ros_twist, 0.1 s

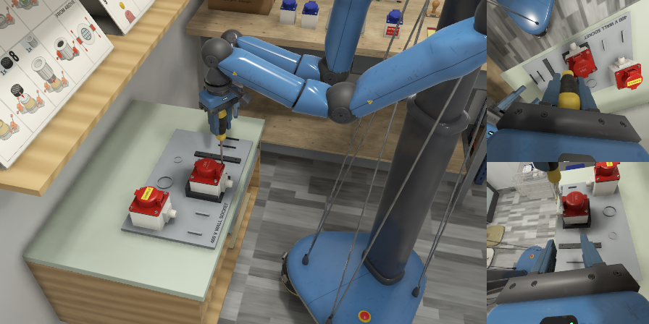R 412 -315 163, 43 64 -64, 83 -55 0, 47. L 486 -192 229, 0 -1 -100, 98 22 0, 30. Base. Camera 868 694 1025, -33 -64 -69, -89 46 -1

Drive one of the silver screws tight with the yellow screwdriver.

right_twist: {linear: {x: 0.000, y: 0.000, z: 0.000}, angular: {x: 0.00, y: 0.00, z: 0.00}}
right_gripper: {position: 0.047}
left_twist: {linear: {x: 0.003, y: 0.003, z: 0.000}, angular: {x: -0.02, y: 0.01, z: -2.16}}
left_gripper: {position: 0.000}
cmd_vel: {linear: {x: 0.000, y: 0.000}, angular: {z: 0.00}}
